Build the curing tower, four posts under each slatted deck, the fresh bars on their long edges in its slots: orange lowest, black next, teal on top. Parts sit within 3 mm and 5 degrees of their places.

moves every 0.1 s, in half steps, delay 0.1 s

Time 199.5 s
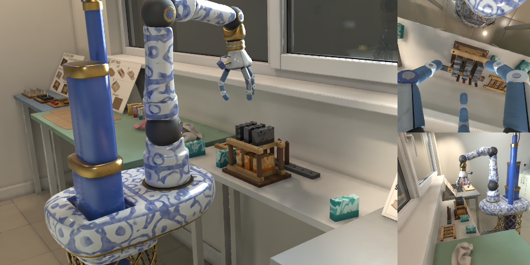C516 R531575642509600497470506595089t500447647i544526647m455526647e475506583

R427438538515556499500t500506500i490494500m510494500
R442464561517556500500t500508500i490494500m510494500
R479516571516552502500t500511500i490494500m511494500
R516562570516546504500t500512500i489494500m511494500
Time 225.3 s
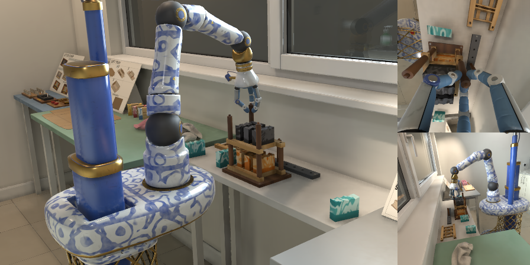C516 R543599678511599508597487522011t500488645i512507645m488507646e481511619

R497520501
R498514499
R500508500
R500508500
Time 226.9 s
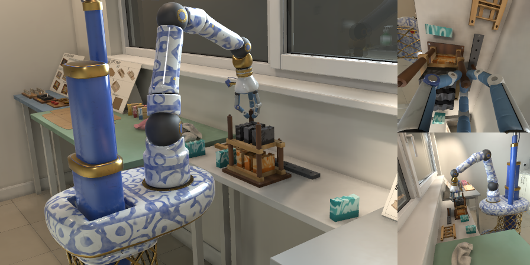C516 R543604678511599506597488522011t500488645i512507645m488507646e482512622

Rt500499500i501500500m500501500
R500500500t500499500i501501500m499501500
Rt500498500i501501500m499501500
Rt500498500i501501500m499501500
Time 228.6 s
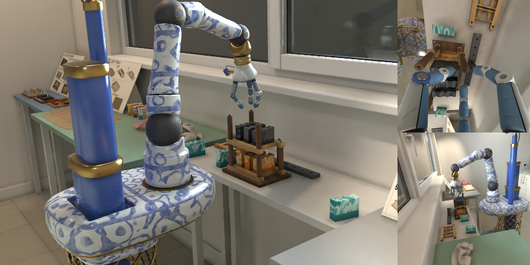C516 R541590675512599506597487523043t500471647i526514647m474515646e480509613

R476440418t500502500i498499500m503498500
R497462407501500503500t500507498i491495497m508495497
R529494408t500496502i505503503m496503503
R553524424499502502500
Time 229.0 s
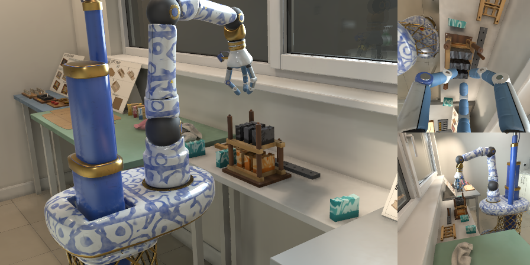C516 R537577658512599508596487523027t500477645i518510645m482510645e477506592

R560556472500506500500
R557576518500512500500
R556580549500516500500m499500500
R559576564502518501500e529526629
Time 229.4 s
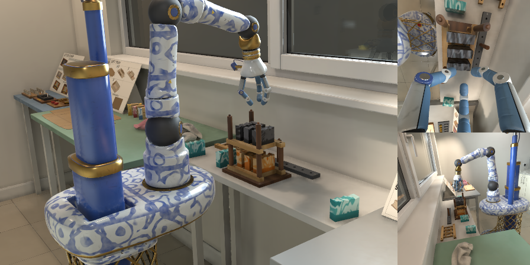C516 R549587651511599508598488518034t500475646i521512646m479513647e479506598

R559572570503518499500e533538626
R556570571503518499500e537546611
R553574570504518500500e542550596
R549576562504516500500
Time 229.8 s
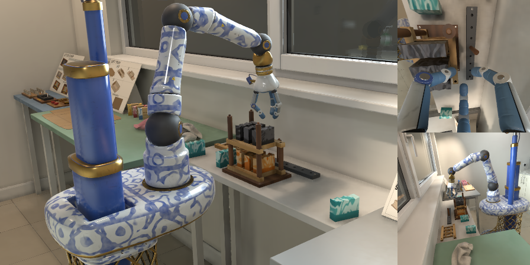C516 R561603666510599507599489505034t500475646i522513647m478512647e486514625

R534568545503510499500
R518556526
R506534511503502497500
R502516505
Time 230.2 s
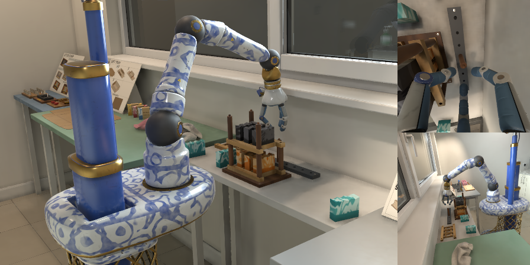C516 R568616675510599507599490497034t500475646i522513647m478512647e494523638

hold
R499502502
hold
hold
R499518502499500502500
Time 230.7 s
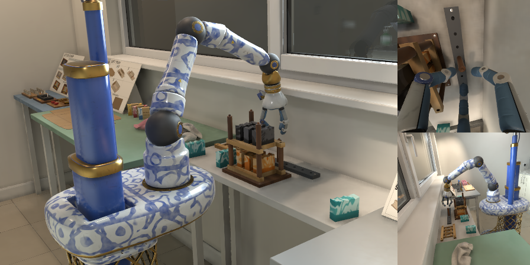C516 R568619676511599508599489496034t500475646i522513647m478512647e494524639

R501534503
R502542501
R500540500
R500534500
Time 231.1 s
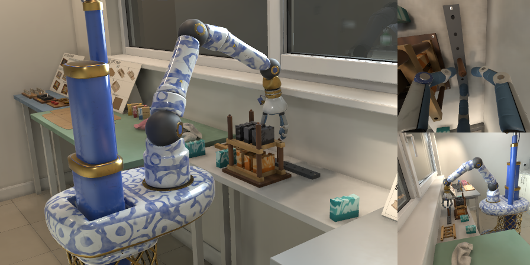C516 R569625676510599508599490496034t500475646i522513647m478512647e496526641

R500528500t500503500i498499500m502499500
R500518500t500505500i496498500m504498500
R500510500
R500504500t500505500i496497500m504497500
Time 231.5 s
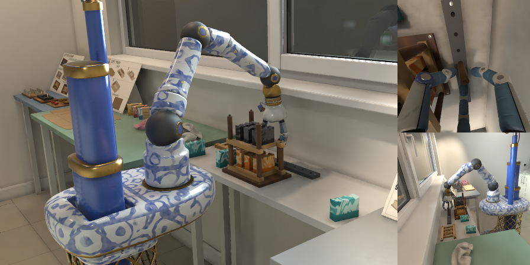C516 R568632677511599508599490496031t500477646i521512647m480512647e498528643

Rt500505500i496497500m504497500
Rt500505500i496497500m504497500
Rt500505500i495498500m505498500
Rt500505500i495498500m505498500
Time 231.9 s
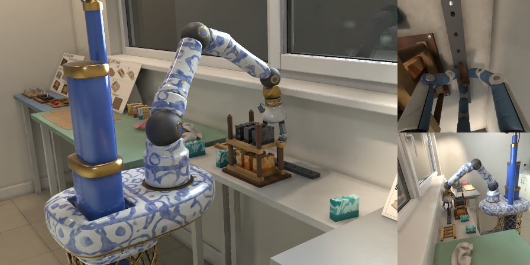C516 R568632677511599508599490496020t500483647i516509647m484509647e498528643

Rt500505500i495498500m505498500
Rt500505498i493496496m507495496
Rt500514492i481488487m520488487
Rt500522485i471482476m530482476
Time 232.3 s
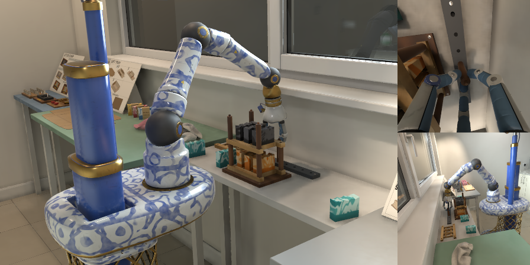C516 R568632677511599508599490496014t500486647i514508648m486508648e498528643

Rt500524483i469482475m531482474
R501496498i470483476
R501476498t500523485m530483475
R502454494502496501500
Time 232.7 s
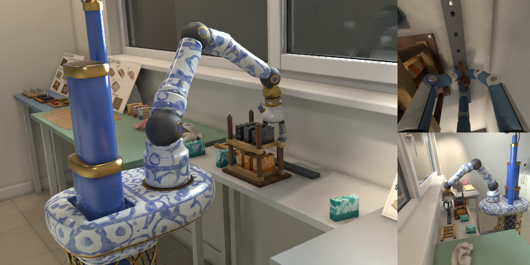C516 R569632677511599508599490496011t500488645i512507646m488507646e498528643

R504430478500486500500
R508414458499474502500
R504408439499462502500
R501410430497456501500e485458434
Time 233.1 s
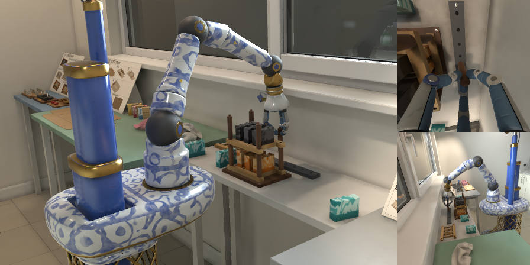C516 R569618672510599509599490506011t500488645i512507646m488507646e496522635

R498412422497456501500e480462435
R495416419497456501500
R487432416500458500500
R482454420500462500500
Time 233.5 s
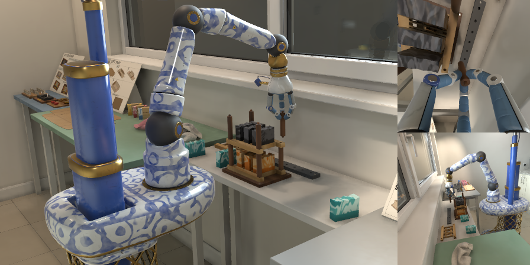C516 R569599656507599512592489538011t500488645i513507646m488507646e493513620

R483494449497476501500
R489528483
R496532500497498501500
R496516500
